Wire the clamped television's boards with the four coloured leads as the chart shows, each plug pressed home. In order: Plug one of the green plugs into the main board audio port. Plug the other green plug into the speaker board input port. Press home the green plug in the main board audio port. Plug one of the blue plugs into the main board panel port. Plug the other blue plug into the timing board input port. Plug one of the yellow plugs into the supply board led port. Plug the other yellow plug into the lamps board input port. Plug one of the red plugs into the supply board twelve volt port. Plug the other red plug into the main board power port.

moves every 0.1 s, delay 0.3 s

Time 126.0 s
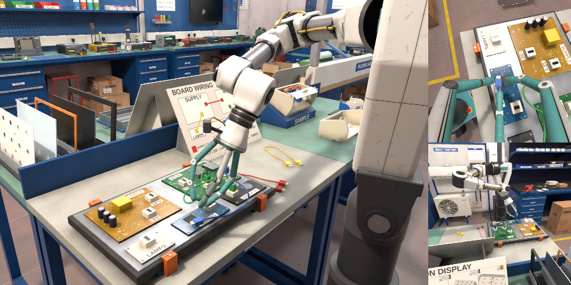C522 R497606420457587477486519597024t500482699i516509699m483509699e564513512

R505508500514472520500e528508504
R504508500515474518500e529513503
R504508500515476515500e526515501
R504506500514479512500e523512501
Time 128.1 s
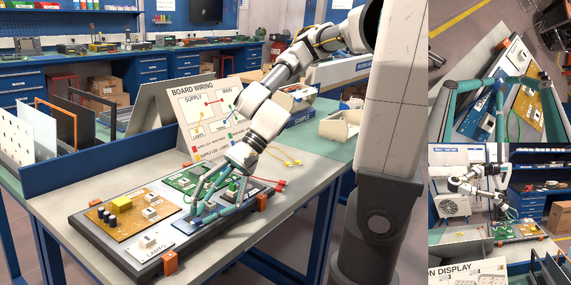C522 R495616418441572464424465555024t500482699i516509699m483509699e577523513

R502502496e510507500
R501502498
Rm498499501
hold
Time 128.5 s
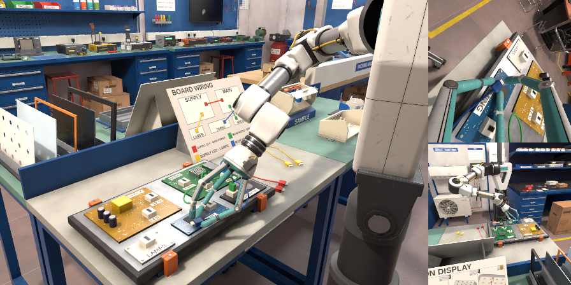C522 R495617417441572464424465555024t500482699i516509699m485510699e577525513

Rm496498501
hold
Rm495498501
R501501498m494498502
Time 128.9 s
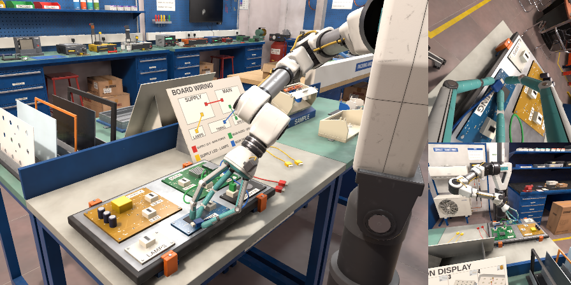C522 R495617417441572464424465555023t500482699i516509699m486510699e578526513

R502501496
Rm493498502
hold
Rm493498502
Rm492498502
hold
Rm492497501
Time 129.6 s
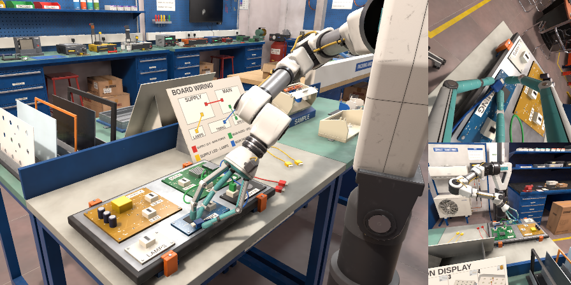C522 R495617417441572465424465555023t500482699i516509699m486510699e578527512

Rm491497501
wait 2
Rm497498501
Rt500506498i492496497m507494497
Rt500516494i480489492m519487492
Rt500525490i470483485m530482485
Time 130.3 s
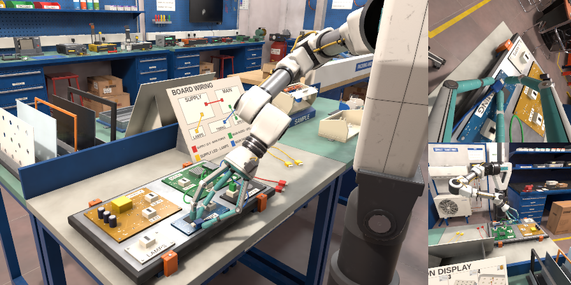C522 R495617416441572465424464555024t500482699i516509699m485510699e578527512

Rt500518494i484491493m520484491
Ri490494496m519482490
Ri490494497m521480489
Rt500512496i496497499m514484492
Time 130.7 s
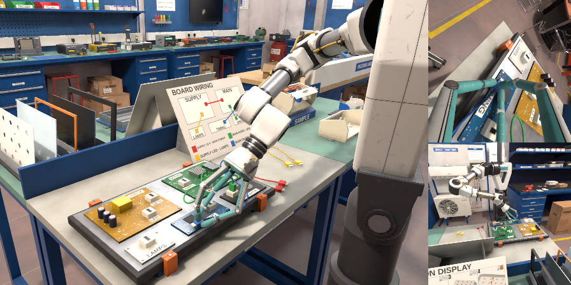C522 R495617416441572464424465555007t500487697i503502693m490510698e578527512

Rm514483492
R501499498t500512496
R501497498i496498500m513483493
R500495498t500511496i497499500m512483493
R500492499t500506498i503503502m506486495
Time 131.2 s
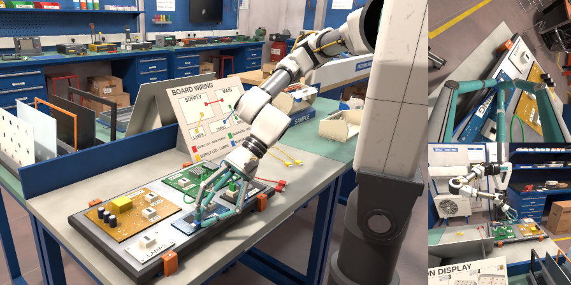C522 R496617416441572464424465555007t500486697i502502694m489509698e578527512

R500490499t500504499i506505503m504488497
R500489499t500506499m506488496
Rt500510497i497497498m509489495
Rt500512497i493494497m511489495
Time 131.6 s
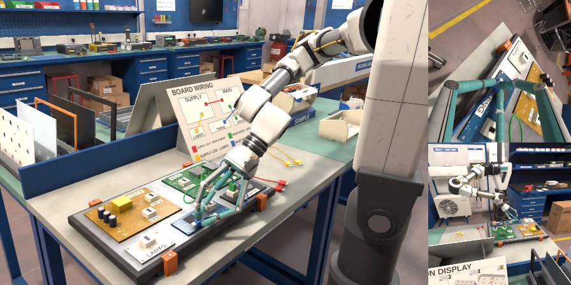C522 R496616416441572464424465555010t500485698i504503695m488508698e578526513

R501498498t500512496
Rt500510497i499499500m509487495
R501499498t500507498i503502501m507489496
Rt500506498i505503502m505490497
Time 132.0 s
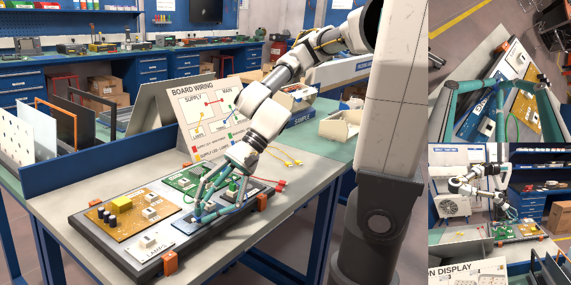C522 R495614417441572464424465555008t500485698i502502695m488507698e579525513

Rt500505499m505491498
Rt500507498i501500500m506492497
Rt500509497i496498499m509490496
Rt500517493i486492493m519483490
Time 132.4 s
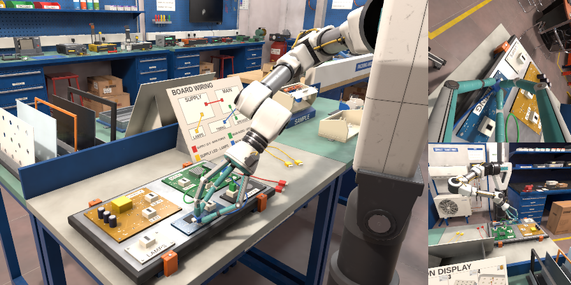C522 R496614416441572464424465555012t500484698i506504696m487507698e579525513

R500497498t500527489i475485486m531476482
R500495498t500529487i476486485m535473478
R500491499499500500500t500528488i481489489m534473479
R501489500498502499500t500521492i491495496m525478485
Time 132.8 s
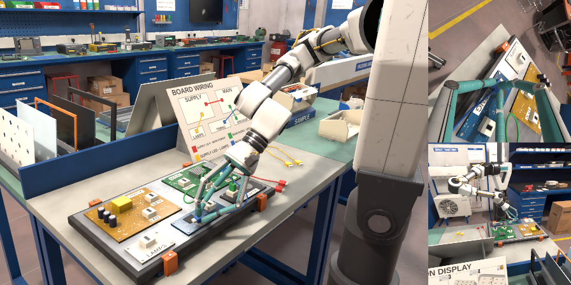C522 R496614416441572464424465555007t500486698i501501694m488508698e579525513

R501486500496504497500m526477485
R501485500493508495500i491495497
R501484502490512493500
R502485503486517490500
